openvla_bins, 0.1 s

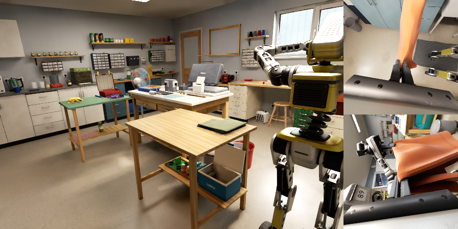R 1137 -243 1173, -85 11 51, 32 89 34, 4. L 1004 -275 1328, 52 86 2, -73 45 -52, 6. Base. Camera 549, -5 -96 -27

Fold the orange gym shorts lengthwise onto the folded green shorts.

128 128 128 128 128 128 3 128 128 128 128 128 128 13 135 128 128
